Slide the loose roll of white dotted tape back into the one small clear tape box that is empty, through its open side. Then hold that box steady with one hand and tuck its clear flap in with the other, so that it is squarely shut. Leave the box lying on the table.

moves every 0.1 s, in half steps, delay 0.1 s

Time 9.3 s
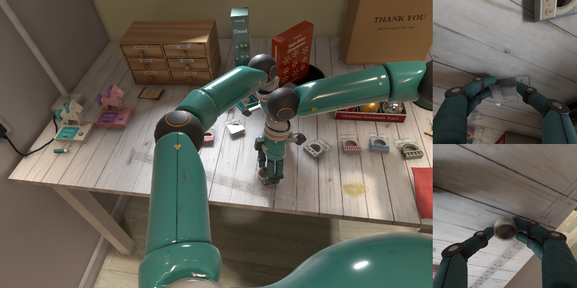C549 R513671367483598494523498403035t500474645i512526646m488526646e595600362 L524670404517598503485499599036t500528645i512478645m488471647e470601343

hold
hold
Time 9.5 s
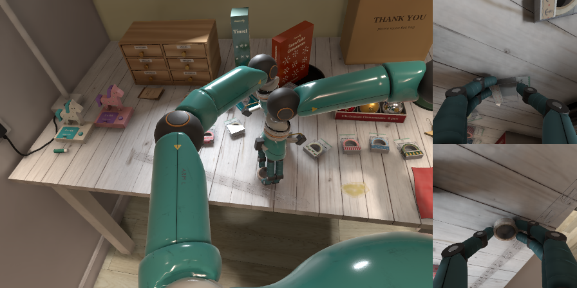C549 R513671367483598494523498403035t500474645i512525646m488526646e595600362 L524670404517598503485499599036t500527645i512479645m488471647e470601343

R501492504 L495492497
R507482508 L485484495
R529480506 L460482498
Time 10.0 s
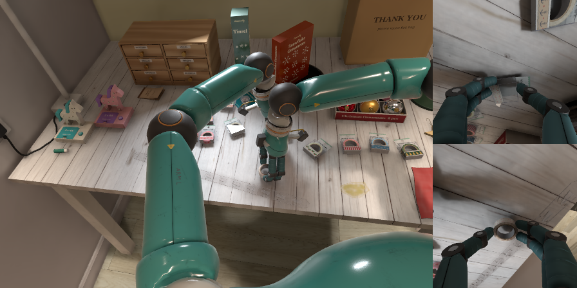C549 R515668368483598494523498403035t500474645i512525646m488526646e598599362 L520667403517598503485499599036t500527645i512479645m488471647e465599342

R570498525500492500500 L435498450500516500500
R538500553500486500500 L446502436500518500500
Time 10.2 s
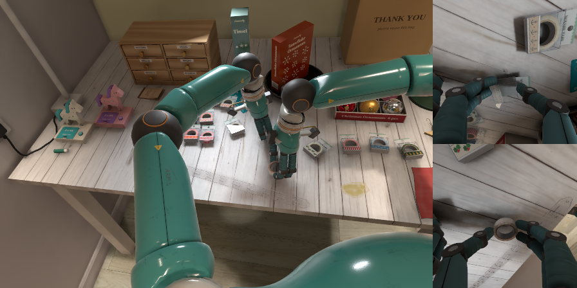C549 R523667369483598494524499403035t500474645i512525646m488526646e605598361 L512666401517598503488499599036t500527645i512479645m488471647e458597340

R504502578498482500500 L460508438498516500500
R483504590498478500500 L476514460
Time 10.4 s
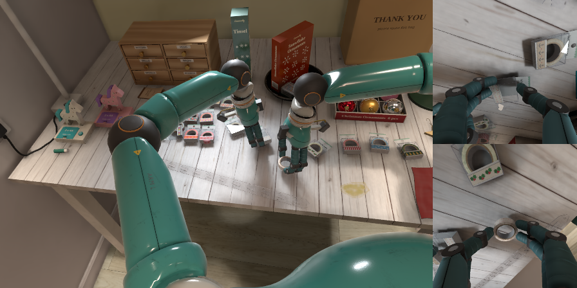C549 R528667374483598494528499404035t500474645i512525646m488526646e609598361 L506667394517598502494499600036t500527645i512479645m488471647e448596337

R478504587500480500500 L486518481
R476508564502486500500 L493516492
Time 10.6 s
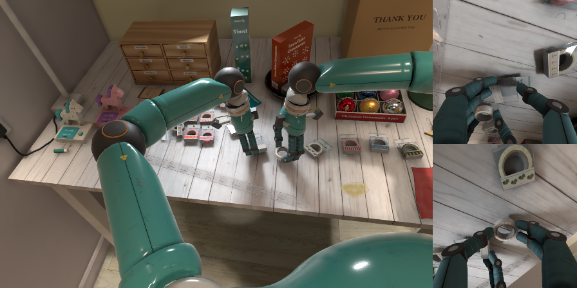C549 R526667383484598491536497407035t500474645i512525646m488526646e604600361 L503668389518598501498500600036t500527645i512479645m488471647e443596335

R476512536502492500500t500507498i500496499m500494499 L498510498
R481512514502496500500t500508498i500495499 L500504502
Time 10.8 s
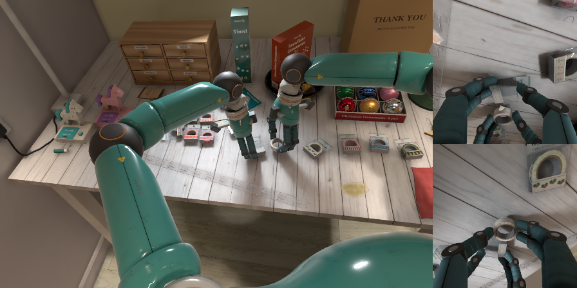C549 R524668391484598490541497409035t500474645i512525646m488526646e598601362 L503670388518598500498500600036t500527645i512479645m488471647e442597334

R485510503t500506499i500497500m500495499
R492506498
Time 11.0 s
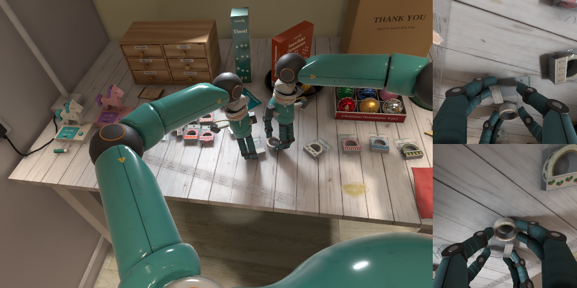C549 R522669393484598490543498410035t500474645i512525646m488526646e595602362 L503670388518598500498500600036t500527645i512479645m488471647e442597334

Ri500496499
hold
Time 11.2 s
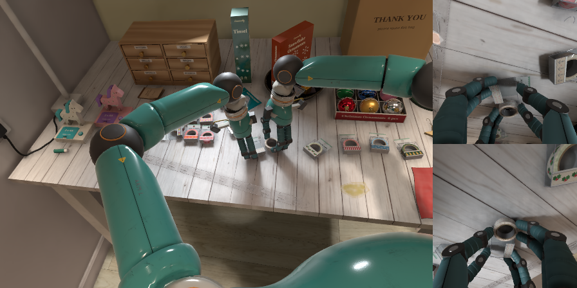C549 R521670392484598490543498410035t500474645i512526647m488526646e594603362 L502670388518598500498500600036t500527645i512479645m488471647e442597334

hold
R494502499500498500500
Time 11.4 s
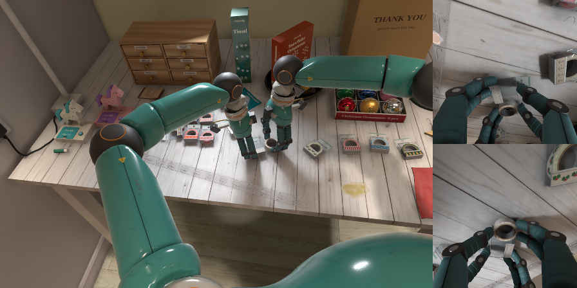C549 R521670392484598491543498410035t500474645i512525646m488526646e594603362 L503670388518598500498500600036t500527645i512479645m488471647e442597334

R486502497
R486502497500498500500
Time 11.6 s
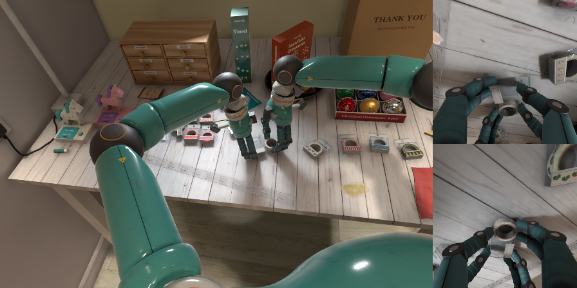C549 R520670392484598490543498410035t500474645i512525646m488526646e594603362 L503670388518598500498500600036t500527645i512479645m488471647e442597334

R490502498
R492502498500500498500
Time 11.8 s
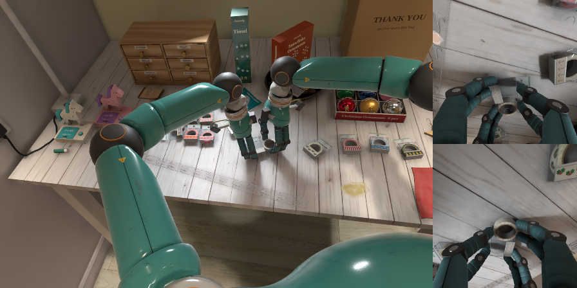C549 R519670392484598490544498410035t500474645i512526646m488526646e592603362 L502670388518598500498500600036t500527645i512479645m488471647e442597334

R492504498t500507498i500495499m500494499
R494504499501500496500t500508498i500494499m500493499
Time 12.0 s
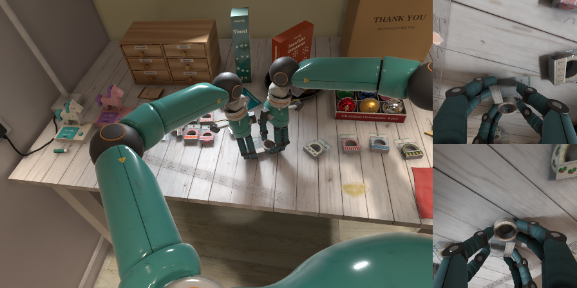C549 R518670392485598491544498410035t500474645i512526646m488526646e591603362 L502670388517598500498500600036t500527645i512479645m488471647e442597334

R498504500501500494500t500507498i500495499m500494499
R498504500t500505499
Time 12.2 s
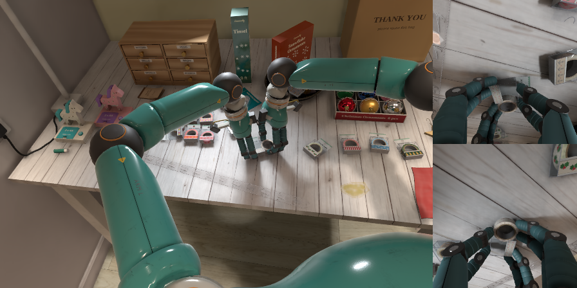C549 R518671392487599491544498410034t500474645i512526646m488526646e590603362 L502670388518598500498500600036t500527645i512479645m488471647e443597334

R496504499501500496500t500506498
R496504499500500500500t500507498m500493498
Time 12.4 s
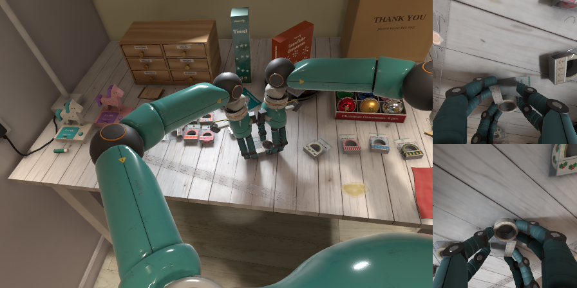C549 R518671392487599491544497410034t500474645i512526646m488526646e589603362 L503670388518598500498500600036t500527645i512479645m488471647e443597334

R496504499t500508498i500494499 L500502500
R498504500500500502500
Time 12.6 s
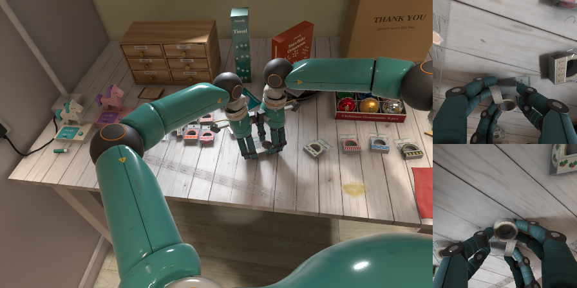C549 R517671392488599491544497410034t500474645i512526646m488526646e589603361 L503670388518598500498500600035t500527645i512479645m488471647e443597334

hold
hold
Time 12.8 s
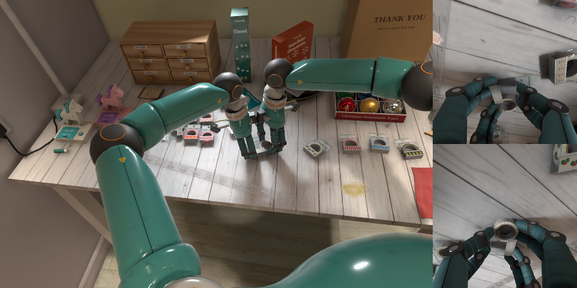C549 R517671392487599491544498410034t500474645i512525646m488526646e589603361 L503670388518598500498500600035t500527645i512479645m488471647e442597334

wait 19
Rt500505499i500496499m500496499
Rt500501500i500499500m500499500
Rt500499500i500501500m500501500
Rt500497500i500503500m500502500
Rt500496500i500504500m500504500
R500502500t500493500i500508500m500507500
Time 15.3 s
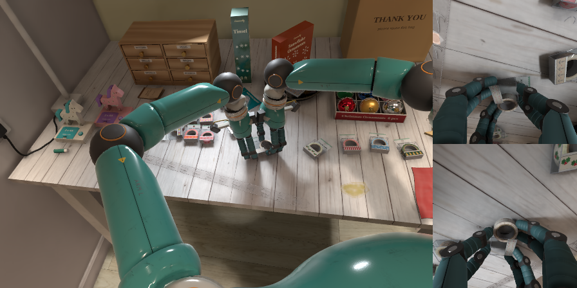C549 R517671392487599491544498410038t500472645i512526646m488528646e589603362 L503670388518598500498500600035t500527645i512479645m488471647e442597334

Rt500492500i500509500m500505500
Rt500491500i500509500
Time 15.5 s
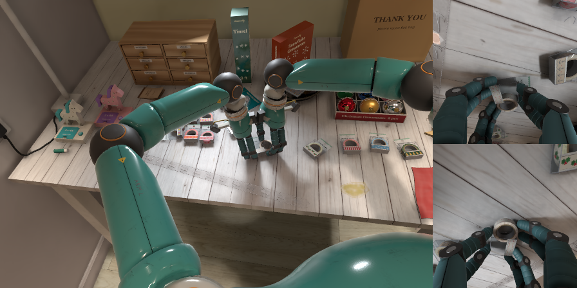C549 R517671391487599491544498410044t500470645i512530646m488531646e589603361 L503670388518598500498500600035t500527645i512479645m488471647e442597334

Ri500503500m500502500
Rt500493501
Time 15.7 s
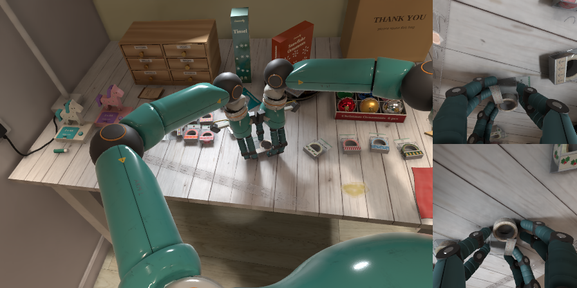C549 R517671391487599491544498410050t500466645i512535646m488533646e589603362 L503670388518598500498500600035t500527645i512479645m488471647e442597334

Ri500498500
hold
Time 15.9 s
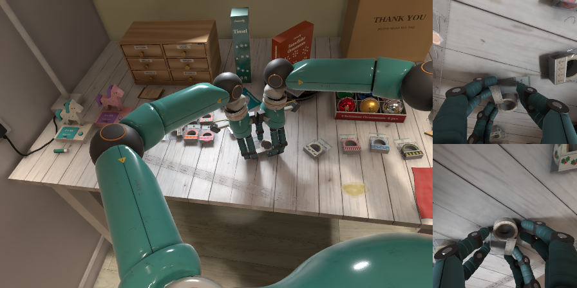C549 R517670391487599491544498410053t500464645i512535646m488534646e589603362 L503670388518598500498500600035t500527645i512479645m488471647e442597334

R508502502495502503500
R524494503487504514500t500496501
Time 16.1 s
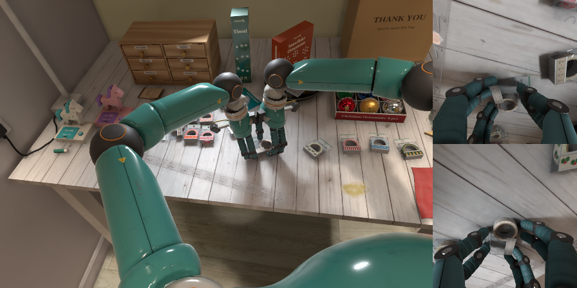C549 R517670391486599491544498410053t500464645i512534646m488534646e589603362 L502670388518598500498500600035t500527645i512479645m488471647e442597334

R536488503479506522500t500497501
R539488498476508526500t500502500
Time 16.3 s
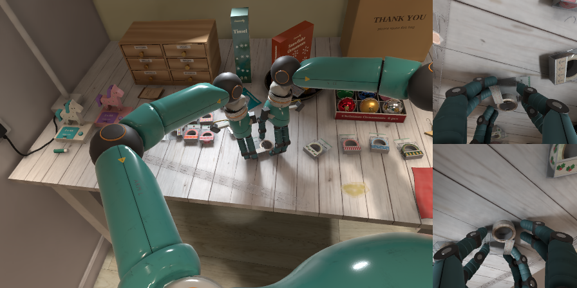C549 R521669391478596484542494409056t500461646i512534646m488534646e596605362 L503670388518598500498500600035t500527645i512479645m488471647e442597334

R538492494476508526500t500504500 L500502500
R537498489476506526500
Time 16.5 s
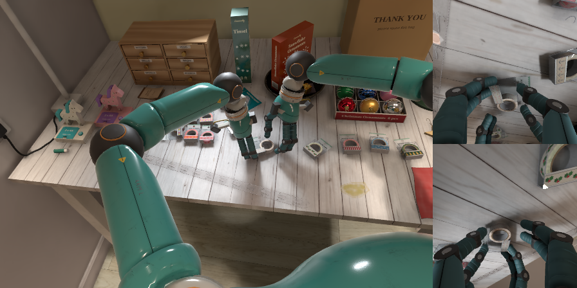C549 R523668391471593478540491409055t500461646i512534646m488534646e599606361 L503670388518598500498500600035t500527645i512479645m488471647e442597334

R532502486476506526500
R522508484476508526500
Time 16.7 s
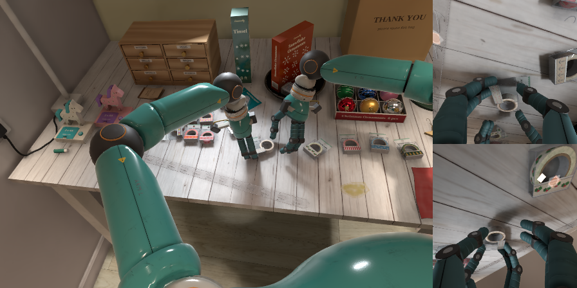C549 R527668389462588471539487409053t500464646i512534646m488534646e606609361 L503670388518598500498500600035t500527645i512479645m488471647e442597334

R510510484479506524500e531528488
R493508486487504516500
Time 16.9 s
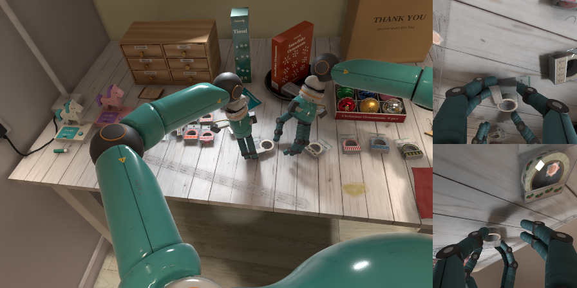C549 R529669387453581465538483409053t500464646i512534646m488534646e611613359 L503670388518598500498500600035t500527645i512479645m488471647e442597334

R478504489494502507500
R470502489
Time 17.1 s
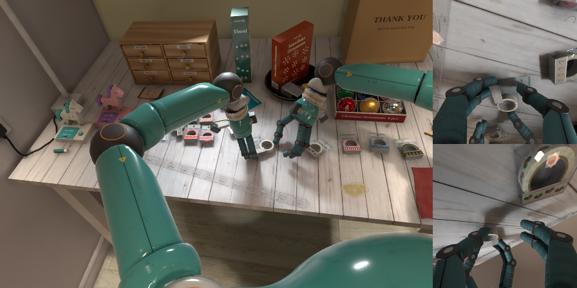C549 R527669386448577463538481409052t500464646i512534646m488534646e612614358 L503670388518598500498500600035t500527645i512479645m488471647e442597334

R469502491
R471500494
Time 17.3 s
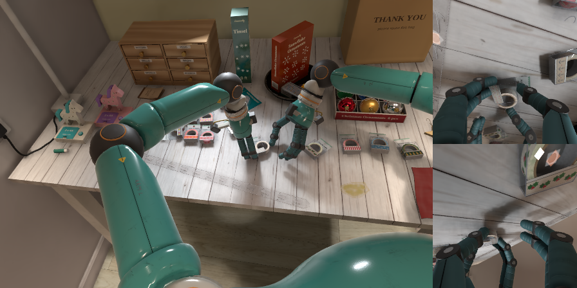C549 R524670385448577462538481409052t500464646i512534646m488534646e611615359 L503670388518598500498500600035t500527645i512479645m488471647e443597334

R475500495
R482500496
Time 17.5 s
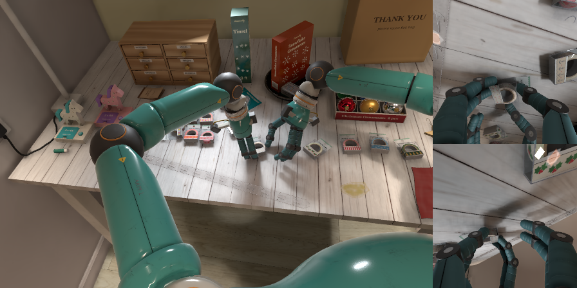C549 R521669384448577463538481409052t500464646i512534646m488534646e608615359 L503670388518598500498500600035t500527645i512479645m488471647e443597334

R490502498
R494500499
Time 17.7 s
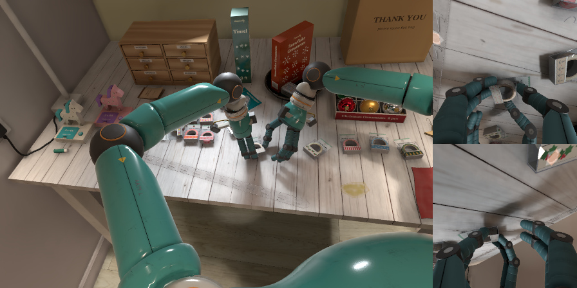C549 R519670384448577463538481409052t500465646i512534646m488534646e607615359 L502670388518598500498500600035t500527645i512479645m488471647e443597334

R496500497
R496500497498500502500
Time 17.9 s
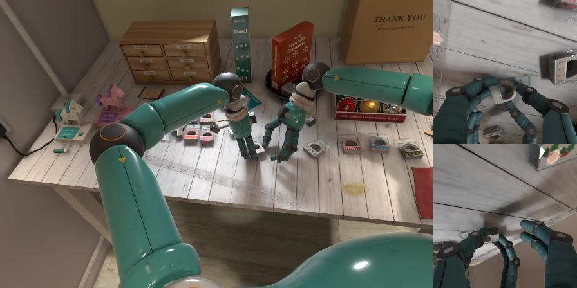C549 R519670384448577463537481409052t500465646i512534646m488534646e607615359 L502670388517598500498500600035t500527645i512479645m488471647e442597334

hold
hold
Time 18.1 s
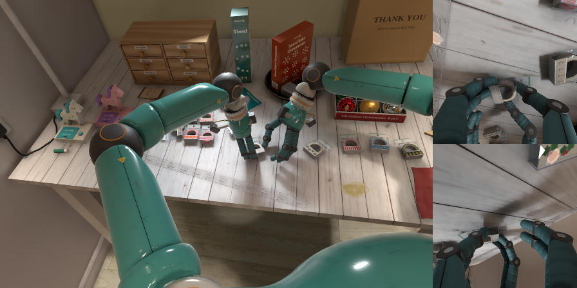C549 R519670384448577463537481409052t500465646i512534646m488534646e607615359 L502670388517598500498500600035t500527645i512479645m488471647e442597334

hold
hold
R510494502t500500499 Lt500494499i500502500m500512498
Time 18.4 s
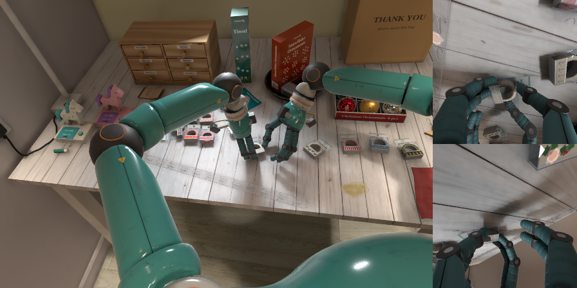C549 R519670384448576462537481409052t500465646i512534646m488534646e607616359 L502670388517598500498500600035t500527645i512479645m488471647e442597334

R522486505
R522476505
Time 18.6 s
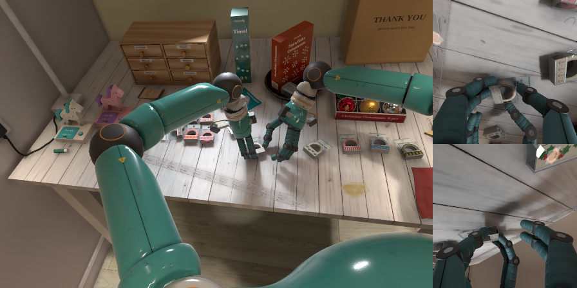C549 R520669384448576462537481409052t500465645i512534646m488534646e607615359 L502670388518598500498500600035t500527645i512479645m488471647e442597334

R512470502
R498470500t500500501
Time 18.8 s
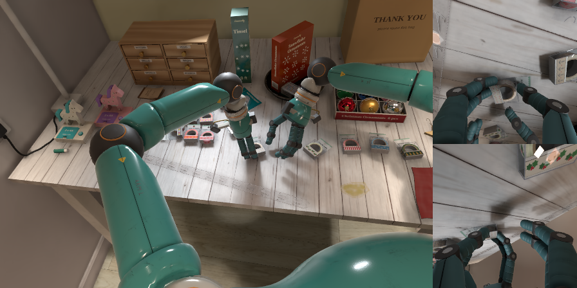C549 R523665384447576462537481409052t500465645i512534646m488534646e610613359 L503670388518598500498500600035t500528645i512480645m488471647e442597334

R488476498
R483490494
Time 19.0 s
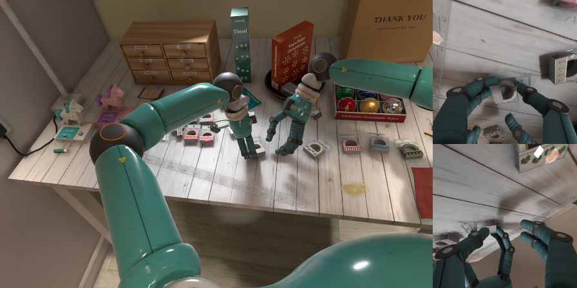C549 R522663384448576462537481409052t500465645i512534646m488534646e610613359 L503670388518598500498500600035t500528645i512480645m488471647e442597334

R483504494
R491516494
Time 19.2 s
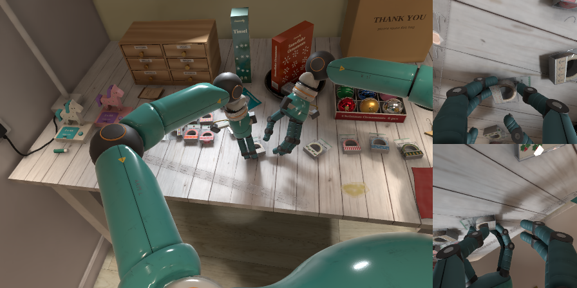C549 R520662384448576462538481409052t500465646i512534646m488534646e609612360 L503670388518598500498500600035t500528645i512480645m488471647e442597334

R503522496
R511522498
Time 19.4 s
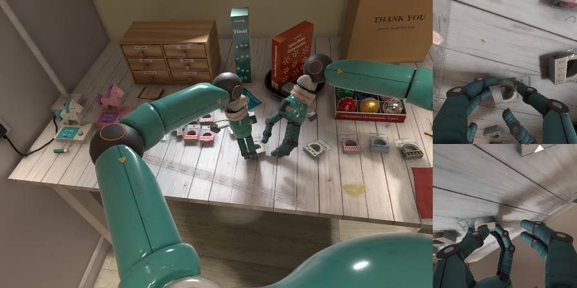C549 R519664383448576462538481409052t500465646i512534646m488534646e608613360 L503670388518598500498500600035t500528645i512480645m488471647e443597334

R513520499
R510520502
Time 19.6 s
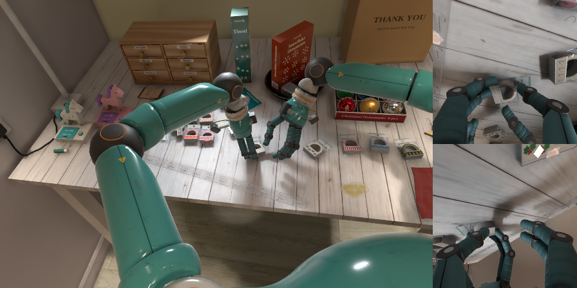C549 R521667383448576462538481409052t500465646i512534646m488534646e609614359 L503670388518598500498500600035t500528645i512480645m488471647e442597334

R504522501
R494516499
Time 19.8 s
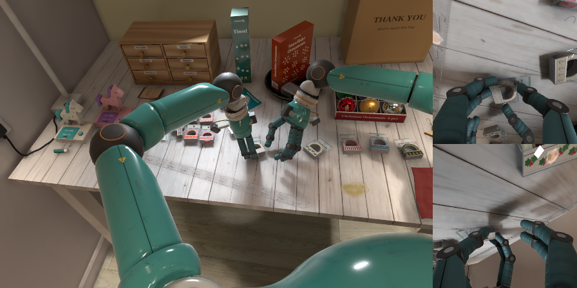C549 R522668383448576462538481409052t500465646i512534646m488534646e610615359 L503670388518598500498500600035t500528645i512480645m488471647e442597334

R490506498
R490502498 L502502500
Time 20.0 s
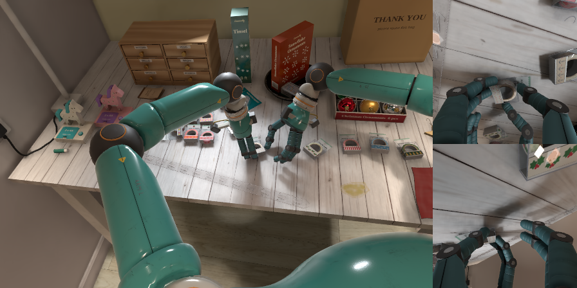C549 R521670383448576462537481409051t500466646i512534646m488534646e609616359 L503670388518598500498500600035t500528645i512480645m488471647e442597334

R489500496 L506502501
R489500496t500498500 L510502502
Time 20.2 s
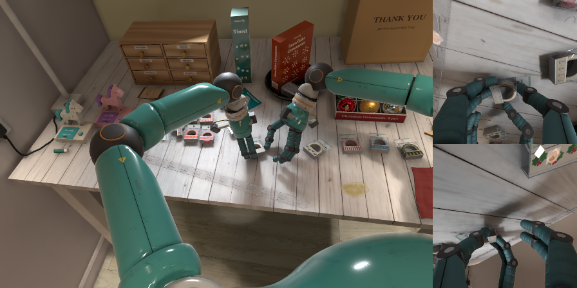C549 R520670383448577463537481409050t500466645i512534646m488534646e609616359 L503670388517598500498500600035t500528645i512480645m488471647e443597334

R487500495 L512502502
R485500495t500497500 L514502503
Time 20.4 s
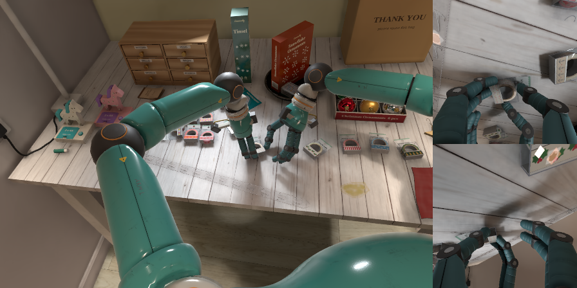C549 R520670383448577463537481409050t500467645i512534646m488534646e608616359 L503670388517599500498500600035t500528645i512480645m488471647e443597335

R485500493 L514502503
R485500493t500496501
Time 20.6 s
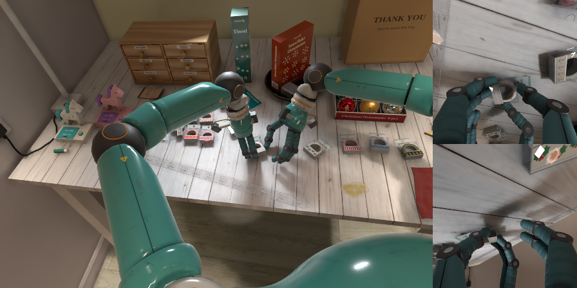C549 R520670383448577463536481409049t500467644i512534646m488534646e608616359 L503670389517599500498500600035t500527645i512480645m488471647e443597335

Rt500495501
R491498494 L508502500
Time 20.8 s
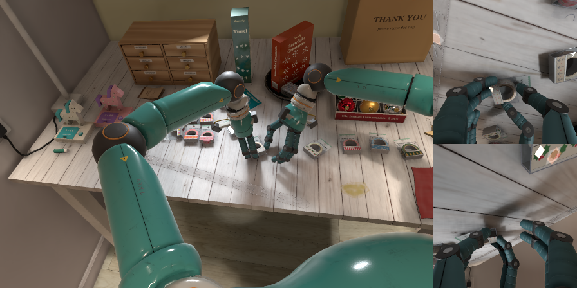C549 R520670383448577463536481409049t500467644i512534646m488534646e608616359 L503670389517599500498500600035t500527645i512480645m488471647e444597335

R497498495t500494502 L504502499
R504494499t500494502 L500502500
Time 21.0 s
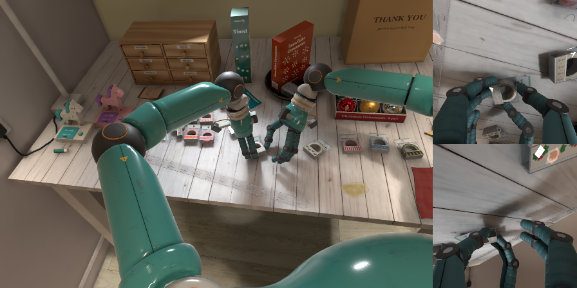C549 R520670383448577463536481409051t500466645i512534646m488534646e608616359 L503670388517599500498500600035t500528645i512480645m488471647e443597335

R514488503 L498502500
R521476508
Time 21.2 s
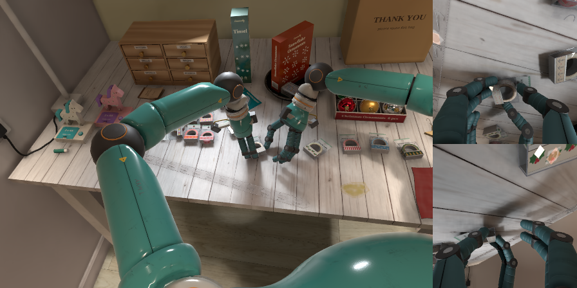C549 R521669383448577462537481409054t500463646i512534646m488534646e609616359 L503670388518598500498500600035t500528645i512480645m488471647e443597335

R524464511t500500499 L498502500
R526460514t500503499
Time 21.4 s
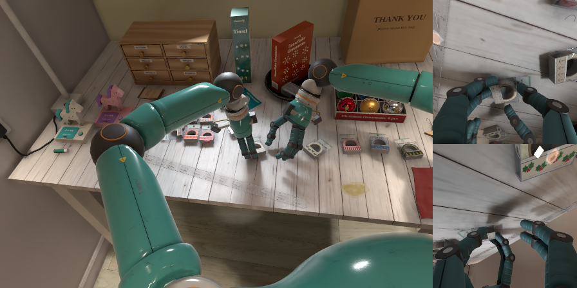C549 R523666384448576462537481409055t500461646i512534646m488534646e610615359 L503670388518598500498500600035t500528645i512480645m488471647e443597334

R524464511
R515478505
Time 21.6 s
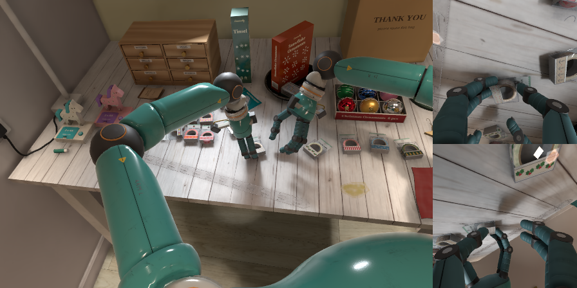C549 R526662385448576462537481409054t500463646i512534646m488534646e612612359 L503670388518598500498500600035t500528645i512480645m488471647e443597334

R504492501
Rt500501500
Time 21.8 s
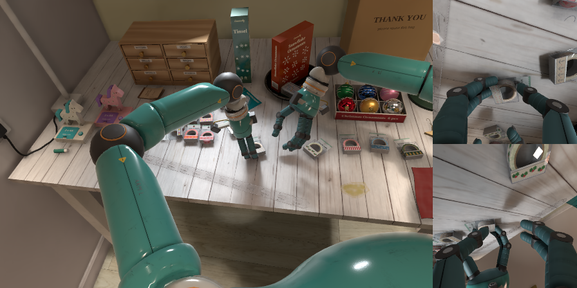C549 R527660385448576462537481409053t500464645i512534646m488534646e614611359 L503670388518598500498500600035t500528645i512480645m488471647e443597334

hold
Rt500496500i500505500m500505500 Lt500494499m500508498
R504496501t500487500i500513500m500513500 L500500500t500498500i500500499m500503500
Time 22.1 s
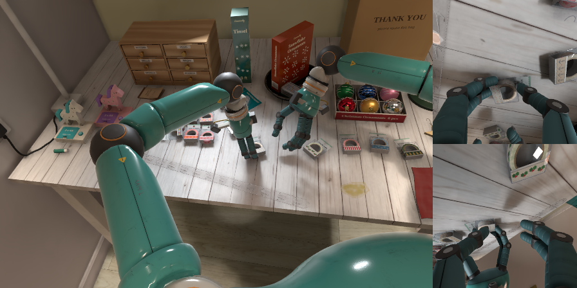C549 R527660385448576462537481409052t500464645i512534646m488534646e613611359 L503670388518598500498500600035t500528645i512480645m488471647e443597334

R507488504t500481500i500519500m500519500 L500498500t500501500i500499500m500499500
R511480504i500516500 Lt500502500i500497500m500498500
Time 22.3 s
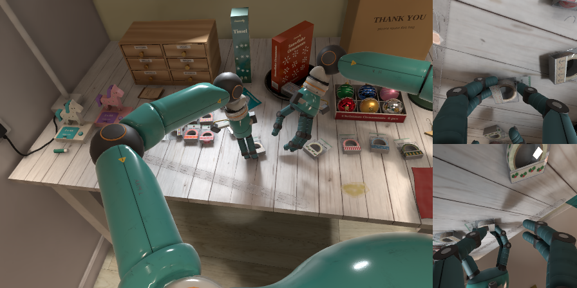C549 R528659386448576462537481409067t500457646i512541646m488541646e614611359 L503670388518598500498500600036t500528646i512480645m488471647e443597334

R514478503 L498496500t500503500i500496501m500497500
R516476503m500504500 L498490500t500504500i500495501m500496500
